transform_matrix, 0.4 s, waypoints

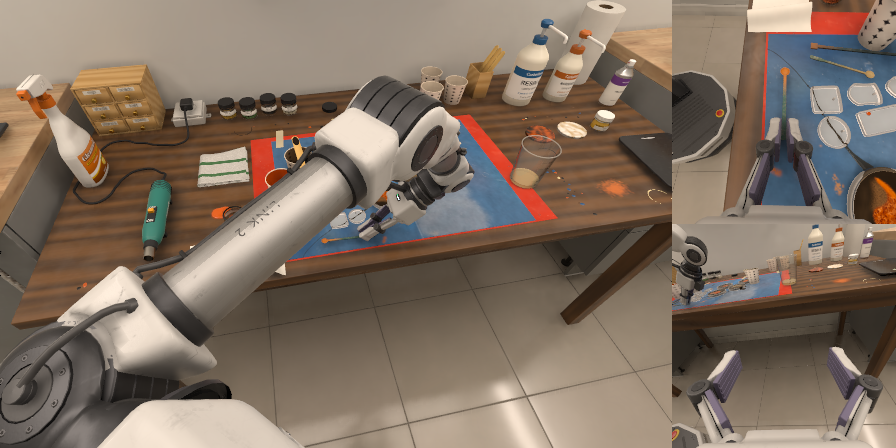R 597 -343 826, 65 73 -21, 73 -68 -12, 96. L 564 261 787, -48 52 -70, 74 68 -1, 6. Camera 121 41 1387, 54 37 -76, 56 -83 0
right matrix: 0.227 0.727 0.648 0.597 0.079 -0.676 0.732 -0.343 0.971 -0.115 -0.211 0.826; gripper: 0.096
left matrix: -0.474 0.736 -0.484 0.564 0.520 0.677 0.520 0.261 0.710 -0.005 -0.704 0.787; gripper: 0.006

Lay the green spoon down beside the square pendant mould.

right matrix: 0.226 0.728 0.647 0.598 0.080 -0.676 0.732 -0.343 0.971 -0.114 -0.211 0.826
left matrix: -0.476 0.738 -0.479 0.564 0.524 0.675 0.519 0.263 0.706 -0.005 -0.708 0.783; gripper: 0.000
